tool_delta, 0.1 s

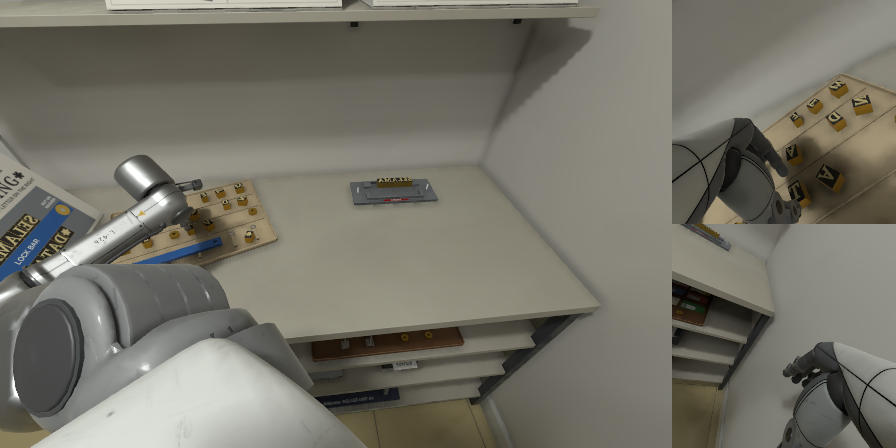R 533 462 -70, 0 100 0, 42 0 91, 104, tips 9 -10 133, 25 112 135, 6 113 135, -11 113 131. L -408 522 573, 0 100 1, 44 0 -90, 18, tips 15 -27 134, 16 -75 135, 7 -47 80, -11 -44 71. Base. Head 50 43. Camera 1373, 0 68 73, 100 0 0

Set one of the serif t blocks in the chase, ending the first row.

R500500500500500500500t500500500i500500500m500500500r500500500 L500500505500500500499t500500500i500501500m500500500r500500499 B500500500
